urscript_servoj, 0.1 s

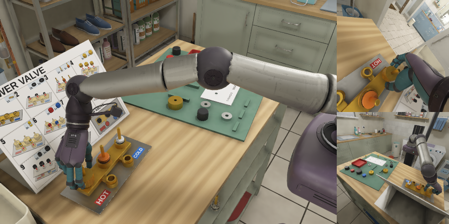R joints -26 79 5 26 33 77 -98, 607 405 921, 0 0 -100, -45 89 0, 55, tips 15 12 124, 24 82 125, 6 82 125, -10 40 66, -22 40 59. Torso joints 742. Base. Camera 115 682 1577, 45 -62 -64, -81 -59 0
servoj([-0.4501, 1.3848, 0.0817, 0.4534, 0.5836, 1.3428, -1.7176])
rq_move(109)
set_thumb([0.015, 0.012, 0.124])
set_index([0.024, 0.082, 0.125])
set_middle([0.006, 0.082, 0.125])
set_ring([-0.010, 0.040, 0.066])
set_little([-0.022, 0.040, 0.059])
set_torso([0.742])
set_base([0.000, 0.000, 0.0000])

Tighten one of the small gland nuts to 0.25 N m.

servoj([-0.4501, 1.3856, 0.0820, 0.4551, 0.5836, 1.3405, -1.7190])
rq_move(135)
set_thumb([0.015, 0.017, 0.124])
set_index([0.024, 0.077, 0.125])
set_middle([0.006, 0.077, 0.125])
